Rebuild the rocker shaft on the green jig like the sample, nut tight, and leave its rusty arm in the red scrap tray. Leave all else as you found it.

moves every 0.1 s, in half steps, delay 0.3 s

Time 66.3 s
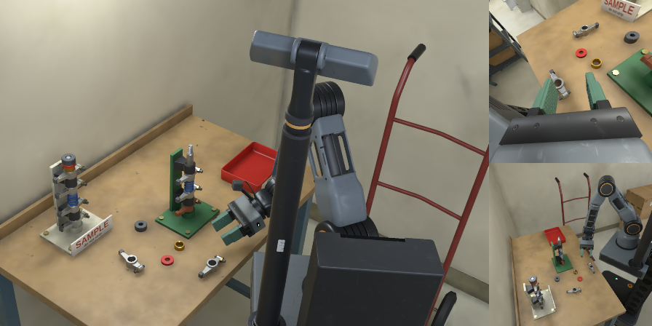C536 R504774559417542463459500591049e557672554

R483446548500538500500
R481444549500538500500
R481444549500538500500
R481446549502540501500
R480448551502540501500
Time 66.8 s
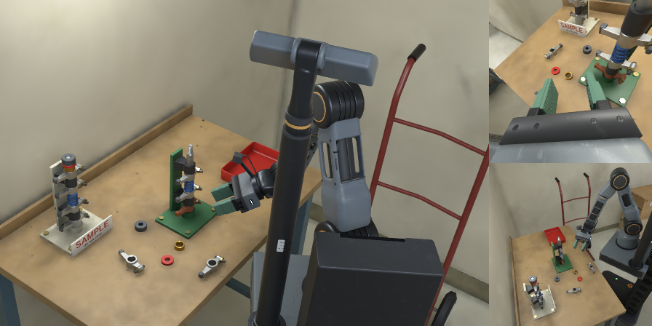C536 R499757574409542497497501600049e563663540

R477450551500538500500
R472458548500534500500
R471470541501530498500
R470486531501520498500
R474498520500510500500
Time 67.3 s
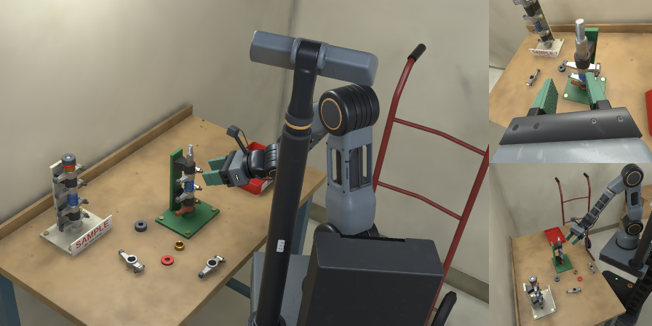C536 R494745586413542526528501596049e567659528

R485504510
hold
hold
R500500500
hold
